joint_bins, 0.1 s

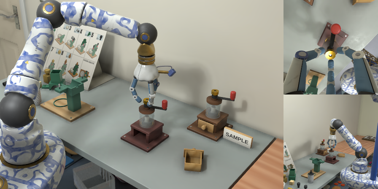R joints -7 43 -76 98 43 74 122, 385 -315 1027, 0 -1 -100, -94 34 0, 37, tips 0 -26 146, 23 13 146, -23 14 147. Torso joints 538. Base. Camera -769 -728 1708, 82 31 -47, 35 -94 0

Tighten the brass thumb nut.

129 125 131 129 126 126 101 66 128 128 128 128 128 128 128 128 128 128 128 128 128
